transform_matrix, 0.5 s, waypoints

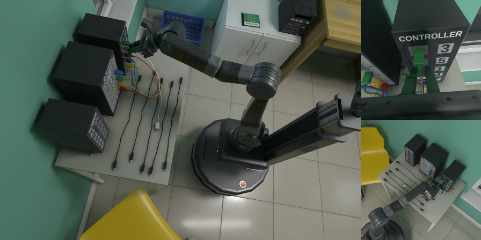R 716 -169 958, 80 1 -60, 1 -100 0, 17. Base. Camera 486 435 1754, -4 -37 -93, -98 -17 11
matrix: 0.596 0.013 0.803 0.716 0.008 -1.000 0.011 -0.169 0.803 0.000 -0.596 0.958; gripper: 0.017
base: 0.000 0.000 0.000

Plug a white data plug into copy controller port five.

matrix: 0.575 0.015 0.818 0.732 0.010 -1.000 0.012 -0.168 0.818 0.001 -0.575 0.956; gripper: 0.000
